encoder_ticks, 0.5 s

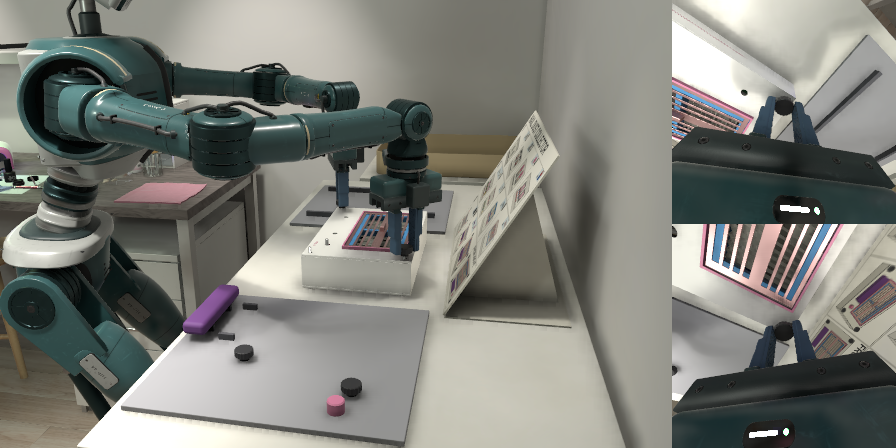R joints 82 42 -82 70 -96 91 -84, 565 -302 90, 0 1 -100, 93 36 0, 25. L joints 84 10 -86 77 -96 91 68, 494 -7 89, 0 -1 -100, -2 100 -1, 25. Torso joints 352. Base. Camera 356 -1273 462, 9 94 -32, 99 -10 -2
2981,2529,1120,2846,954,3082,1094,25,3000,2160,1065,2922,951,3078,2821,25,352,0,0,2048

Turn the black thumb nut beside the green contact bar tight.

2967,2525,1133,2840,942,3084,1533,0,3006,2157,1049,2916,959,3069,2410,0,352,0,0,2048
